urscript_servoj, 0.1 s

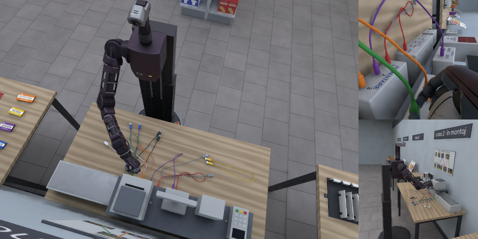R joints 40 10 -49 68 -131 36 104, 611 53 964, 72 2 -70, -3 100 0, 3, tips 15 26 91, 16 46 93, 6 38 53, -9 36 47, -18 35 43. Torso joints 833. Base. Camera 806 290 2210, -43 -4 -90, -22 97 6
servoj([0.6926, 0.1812, -0.8537, 1.1905, -2.2926, 0.6213, 1.8074])
rq_move(246)
set_thumb([0.015, 0.026, 0.091])
set_index([0.016, 0.046, 0.093])
set_middle([0.006, 0.038, 0.053])
set_ring([-0.009, 0.036, 0.047])
set_little([-0.018, 0.035, 0.043])
set_torso([0.833])
set_base([0.000, 0.000, 0.0000])

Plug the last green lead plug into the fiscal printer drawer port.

servoj([0.7045, 0.1781, -0.8547, 1.1676, -2.2701, 0.6160, 1.7878])
rq_move(255)
set_thumb([0.018, 0.050, 0.075])
set_index([0.022, 0.022, 0.071])
set_base([0.000, 0.000, 0.0001])
